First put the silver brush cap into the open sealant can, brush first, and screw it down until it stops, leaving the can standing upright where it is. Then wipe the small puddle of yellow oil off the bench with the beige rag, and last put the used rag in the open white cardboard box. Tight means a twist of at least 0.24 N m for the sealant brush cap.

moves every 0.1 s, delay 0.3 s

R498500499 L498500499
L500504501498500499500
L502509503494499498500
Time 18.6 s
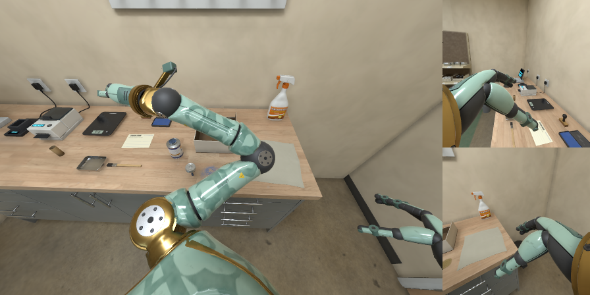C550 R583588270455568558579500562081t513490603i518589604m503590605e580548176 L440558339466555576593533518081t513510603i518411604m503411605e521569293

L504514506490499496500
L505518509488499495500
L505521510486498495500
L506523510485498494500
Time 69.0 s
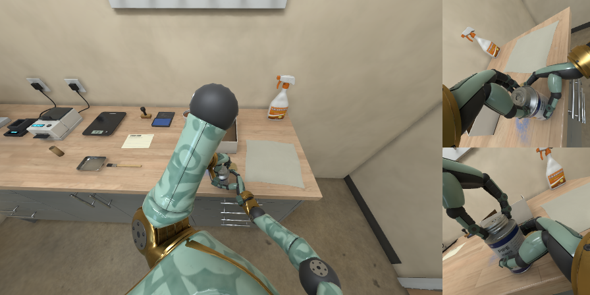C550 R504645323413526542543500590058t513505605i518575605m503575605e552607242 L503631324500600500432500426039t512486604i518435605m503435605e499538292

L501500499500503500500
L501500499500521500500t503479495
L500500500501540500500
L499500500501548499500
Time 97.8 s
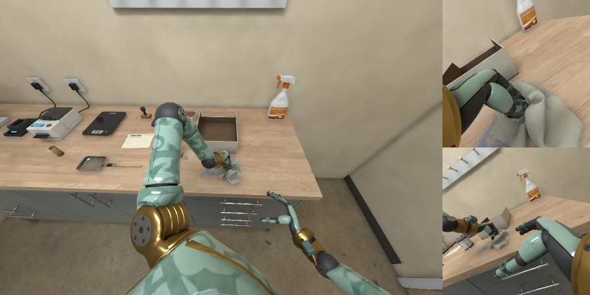C550 R542635290413526542543500590081t513490603i518587605m503589605e589592214 L512650343532595498487502401000t512476604i516467602m505462553e472561316

L492501505
L486501503
L478502491
L480502478
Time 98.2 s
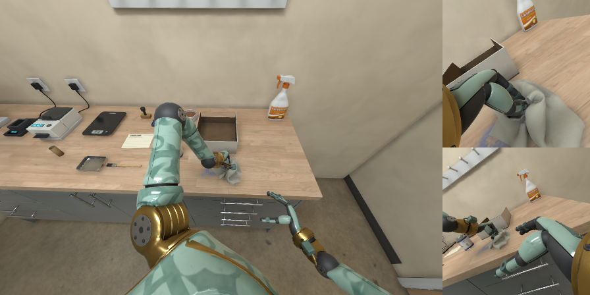C550 R542635290413526542543500590081t513490603i518587605m503589605e589592214 L511651344532595497487502401000t512476604i516467602m505462553e471561316

L498501469t503479493i503514492
L517501471t504475490i504517488
L531501483500501501500t504471488i505521485
L535502499t505468485i506523482
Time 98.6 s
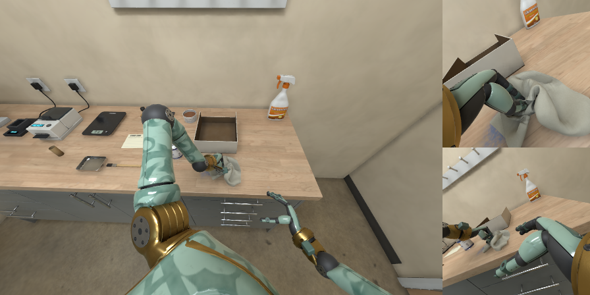C550 R542635290413526541543500590081t513490603i518587605m503589605e590592214 L505651339532595498487502401000t512476604i516467602m505462553e464562316

L528502517t505465482i506526478
L514501527t506462479i507529474
L496501530
L480501523
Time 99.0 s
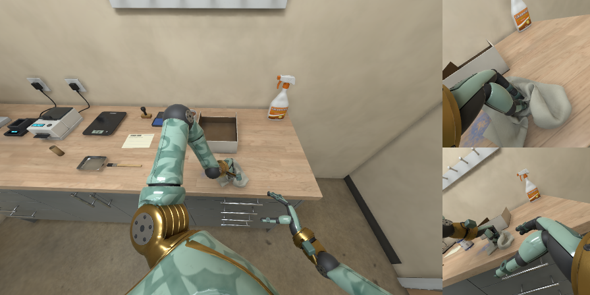C550 R542635290413526542543500590081t513490603i518587605m503589605e589592214 L517652335531595497486502401000t512476604i516467602m505462553e476562317

L470501508
L471502491
L483502476
L499502470
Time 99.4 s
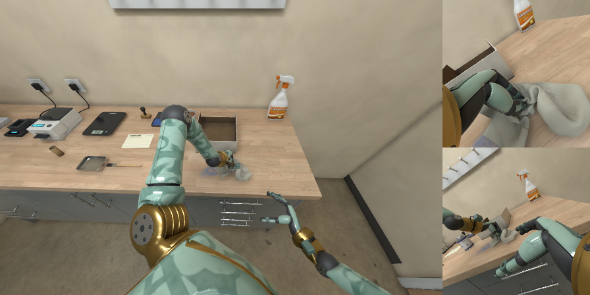C550 R542635291413526542543500590081t513490603i518587605m503589605e589592214 L514652346531595497486501401000t512475604i516466602m505462553e474563318

L517501474
L528502486
L532502504
L527502520
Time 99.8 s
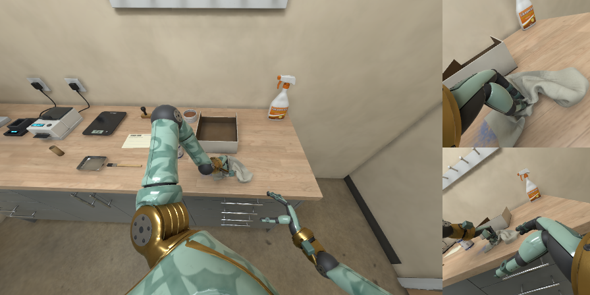C550 R542635290413526541543500590081t513490603i518587605m503589605e590592214 L511652337531595498487502401000t512475604i516466602m505462553e469563317

R499500500 L512502532i507529474
L493502534
L475502526
R497500500 L466502512
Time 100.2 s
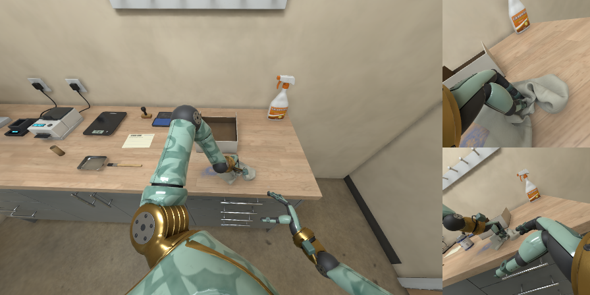C550 R542635291413526542543500590081t513490603i518587605m503589605e589592215 L523652342531595497486501401000t512475604i516466602m505462553e480563318

L467502494
L477502479
R499499498 L494502471
L510502474
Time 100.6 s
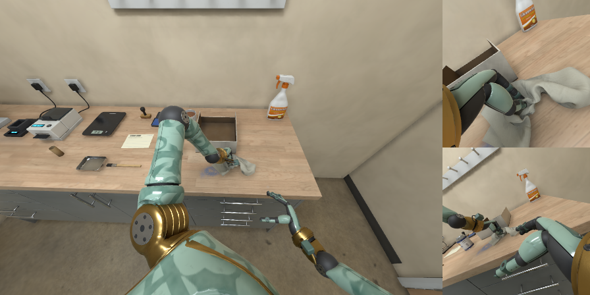C550 R542636291413526541543500590081t513490603i518587605m503589605e589592214 L513652349531595497486502401000t512475604i516466602m505462553e472564318

L524502486
L528502502
R501500500 L522502519
L508502530
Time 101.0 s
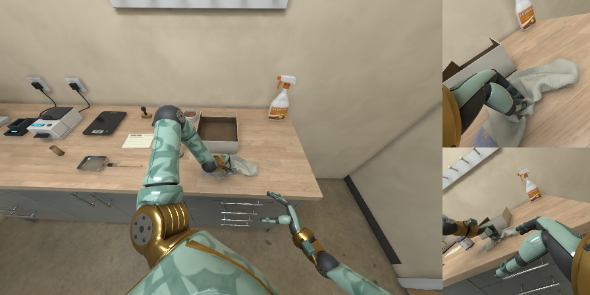C550 R542635290413526542543500590081t513490603i518587605m503589605e590592214 L514652340531595498487502401000t512475604i516466602m505462553e471563317

L489502532
R497500500 L472502525
L461502509
R497500499 L462502491
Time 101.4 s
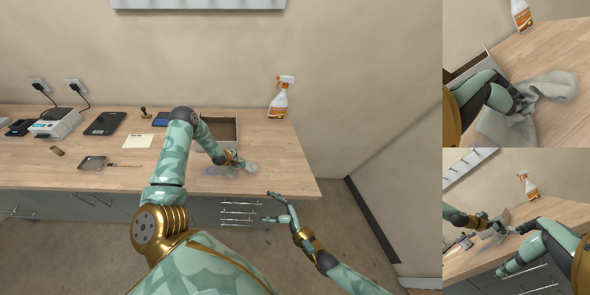C550 R542635291413526542543500590081t513490603i518587605m503589605e589592216 L520652349531595497486501401000t512475604i516466602m505462553e478564319

L474502474
L491502467
L510502470
L523502481
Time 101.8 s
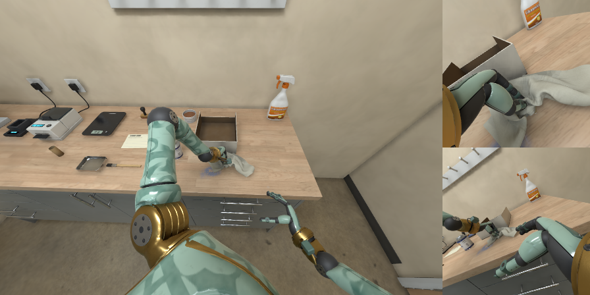C550 R542635290413526541543500590081t513490603i518587605m503589605e589592214 L507652350532595497487502401000t512475604i516466602m505462553e466564317

R501500499 L527502498
L521502514
R500500500 L507502525
L490502527
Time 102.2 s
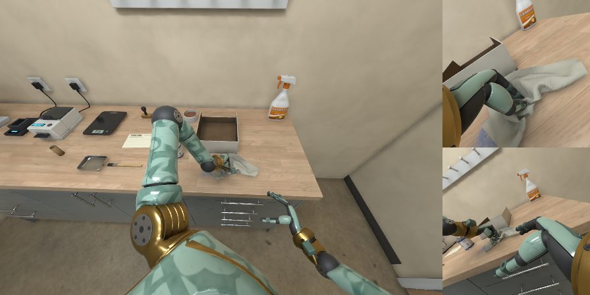C550 R543635290413526542543500590081t513490603i518587605m503589605e590592214 L513652341531595498486502401000t512475604i516466602m505462553e470563318

L473502519
L464502505
R497499499 L465502486
L476502470
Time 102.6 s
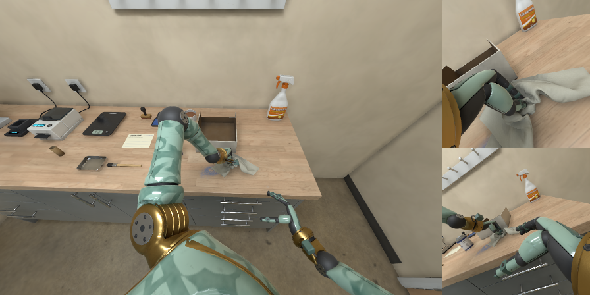C550 R542636291413526542543500590081t513490603i518587605m503589605e589592215 L513652351531595497486501401000t512475604i516466602m505462553e471564319

L495502463
L513502466
L527502479
R502501499 L531502495
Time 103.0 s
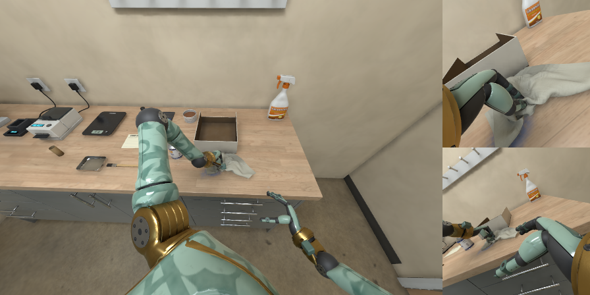C550 R542635290413526541543500590081t513490603i518587605m503589605e590592214 L503652343532595498487502401000t512475604i516466602m505462553e460564316

L525502513i507528475
R499500500 L512502523
L494502526
L480502519
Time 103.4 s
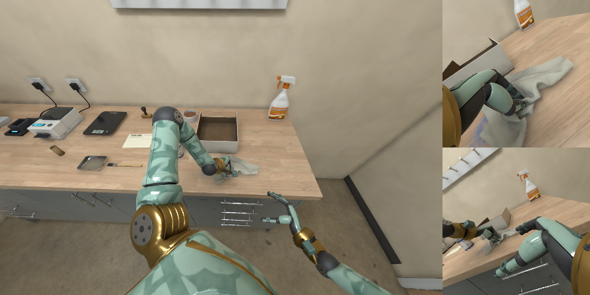C550 R543635291413526542543500590081t513490603i518587605m503589605e590592215 L514652339531595497486502401000t511474604i516467602m505462553e469564318

L473502503
R498500499 L477502488
L490502479
R499499498 L500502479i507529475
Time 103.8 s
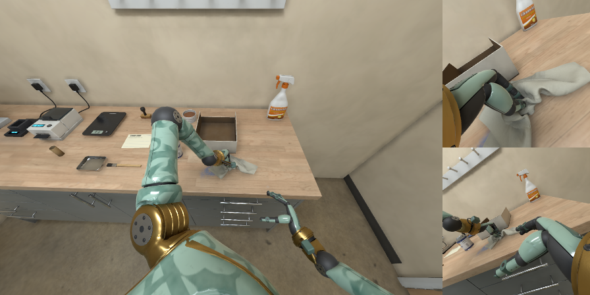C550 R542635291413526542543500590081t513490603i518587605m503589605e589592215 L511652347531595497486502401000t511474604i516467602m505462553e468564318

L503502487
hold
L500502497
R500500499
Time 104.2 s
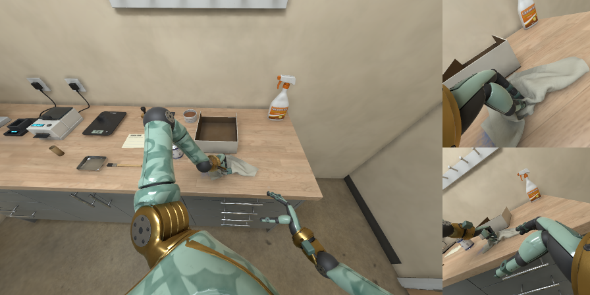C550 R542635290413526541543500590081t513490603i518587605m503589605e590592214 L509652340531595498487502401000t511474604i516467602m505462553e464564317

R499500499 L499498498
L500487499502502501500
L501473501505503502500t507465481i507527476
L501462502506504503500t505471487i505522483m500500499
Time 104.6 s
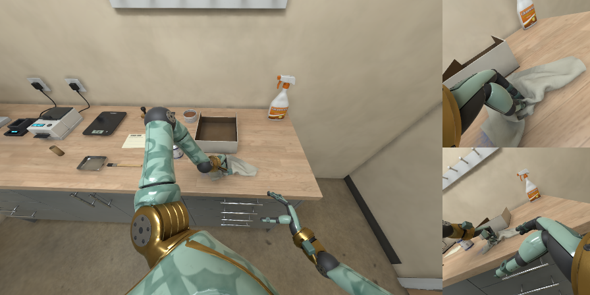C550 R542635291413526542543500590081t513490603i518587605m503589605e590592214 L509652340531595497486502401000t511474604i516467602m505462553e465564317

L501456503507505504500t505478492i504516489
L501452504507506504500t505477492i504517489
L502450504507506504500t506473489i505520486
L502450505508506504500t506469486i505523482m500500501
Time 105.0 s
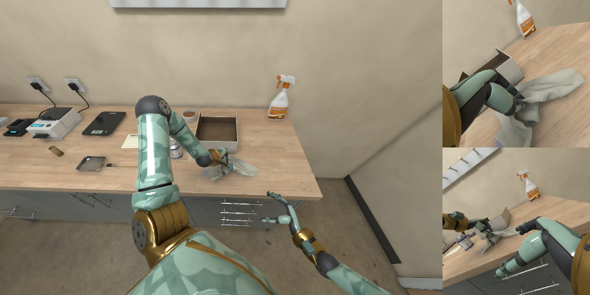C550 R542635290413526542543500590081t513490603i518587605m503589605e589592213 L509639341528596502481508402000t510475604i516467602m505462552e465554312

R500500498 L502453505507506504500
L501460504506505503500
L501466503505504502500t507466483i506526479e509484477
L502469503505504502500t507463480i507528475e520485476
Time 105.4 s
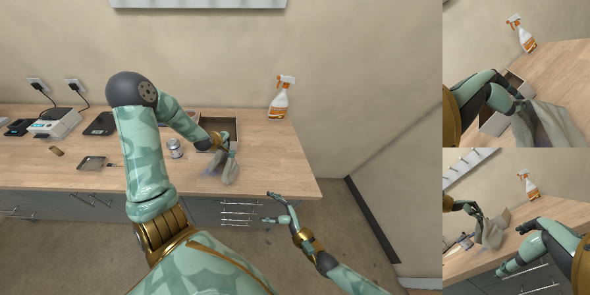C550 R542635290413526541543500590081t513490603i518587605m503589605e589592214 L510617344522597511471517406000t510475604i516467602m505462552e466537299

L501472505506504503500e525488478
L499474507505504503500e522493483
L499475509505504503500t507466483i506526479e518496488
L496475514506505503500t506472488i505520485m500500499e510499495
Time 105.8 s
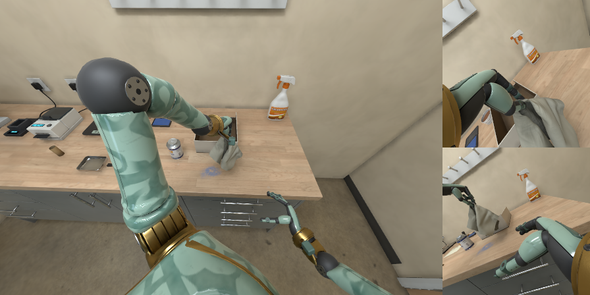C550 R542635290413526542543500590081t513490603i518587605m503589605e590592214 L510602347519597517464523410000t510475604i516468602m505462553e471528287

L493473524509508504500t505480493i503514491m500500498e500502506
L489476535511509506500i503513492m500500499e502506516
L486484542511509506500t507477492i504517489e514511525
L485491544511509506500t507474489i504520486m500500501e518516531
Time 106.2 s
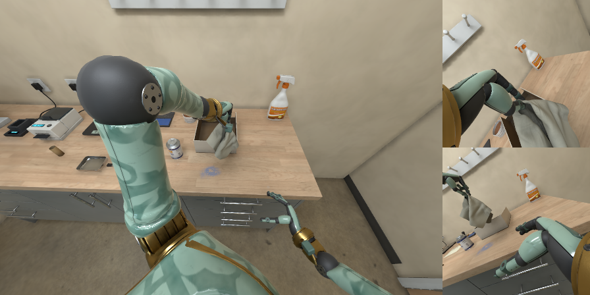C550 R542635290413526542543500590081t513490603i518587605m503589605e589592214 L509591354516596525456529415000t508474603i516468601m505462552e476525280

L486495545511508506500t508470486i506523482e508521536
L486501545511508506500t508467483i506525479
R499499498 L485509543511508505500t510464480i507527475
L486520536510507504500t511466481
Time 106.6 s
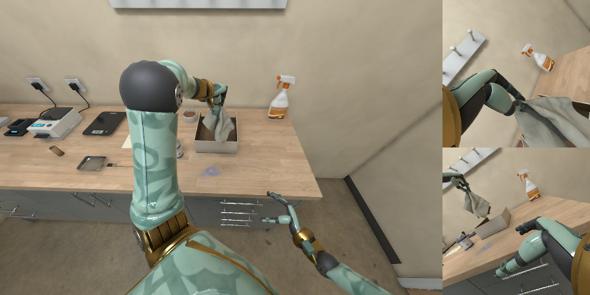C550 R542636290413526542543500590081t513490603i518587605m503589605e590592214 L503585373512592538442537427000t508474603i516468601m505462552e480529289

L490534525508506503500t511480489i504515486
L494544514505504502500t507493497i502509492
L498548503503501501500t504497500i502508493
L501549495i503511490
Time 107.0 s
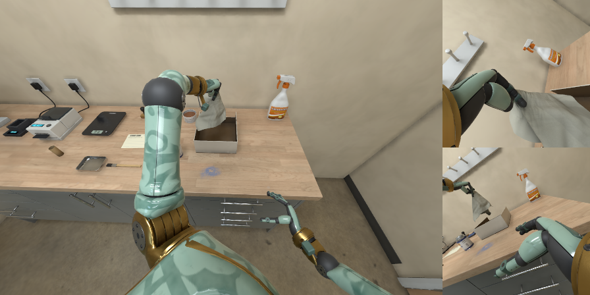C550 R542635290413526542543500590081t513490603i518587605m503589605e589592213 L497591391510587549431542440000t511448591i519482591m505461552e476541304

L501541492
L500521494i502509492
hold
hold
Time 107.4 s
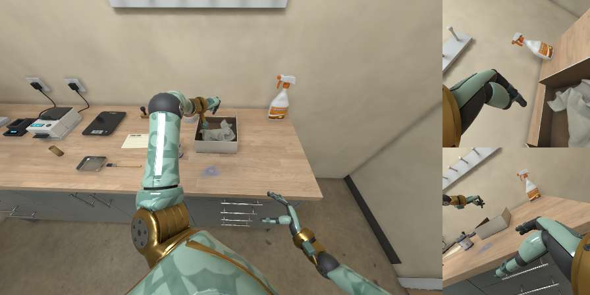C551 R542635290413526542543500590081t513490603i518587605m503589605e590591213 L497612393510585552430543443000t512448593i519480593m505460553e472553312

L500498496t502499500i502507494m500501499
L499491492t500502501i501503498m500501500
L498482486t499509505i499489507m500502503
L497474481t499527509i496466512m500503505
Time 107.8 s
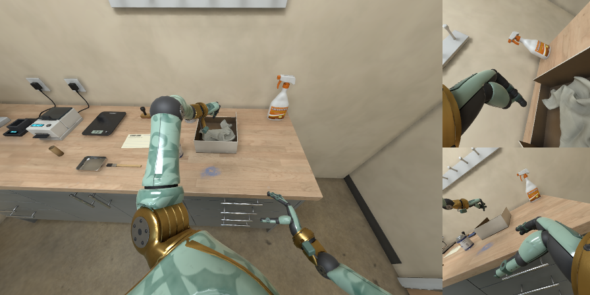C550 R542635290413526542543500590081t513490603i518587605m503589605e590592213 L497615393510585552430543443000t512447593i519480593m505460553e472555314

L497470479t497523509i499471512m500504506
L497472480t501528508i500467509m500501507
L498475482t500515504i497484503m500500505
L498480486t502517502i498483501
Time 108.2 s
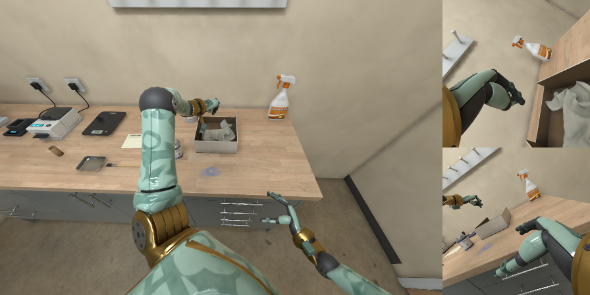C551 R542635290413526541543500590081t513490603i518587605m503589605e590592213 L495606387510585552430543443000t509459598i518465601m505463557e470548309

L499486490t502519501i498481500
L500492494t502524500i499477499
Li499483499
hold
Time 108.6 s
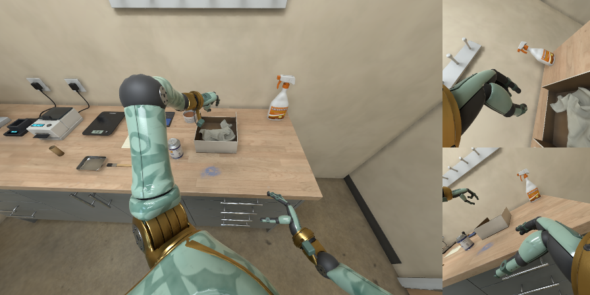C550 R542635290413526542543500590081t513490603i518587605m503589605e590592214 L494596382510585552430543443018t510482604i515439607m505463562e469539302

Lt501503500i499498499
L499500497
hold
hold
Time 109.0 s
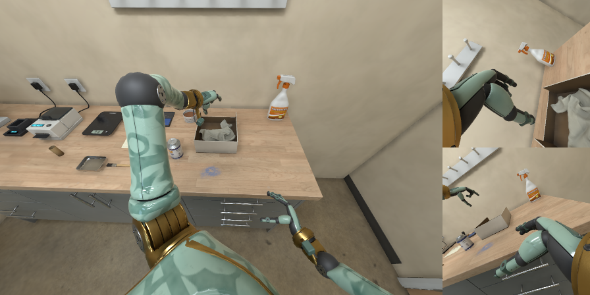C550 R542635290413526542543500590081t513490603i518587605m503589605e590592214 L494595381510585552430543443049t512502604i514419606m505463563e469537300

hold
hold
hold
hold
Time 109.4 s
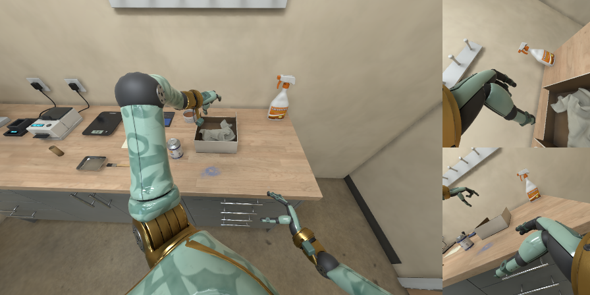C550 R542635290413526542543500590081t513490603i518587605m503589605e590592214 L494595381510585552430543443048t512502604i513420605m505463563e469537301

hold
hold
hold
hold
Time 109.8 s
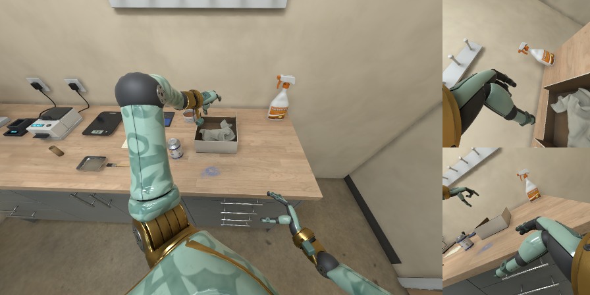C550 R542635290413526542543500590081t513490603i518587605m503589605e590592214 L494595381510585552430543443048t512502604i513420605m505463563e469537300

hold
hold
hold
hold
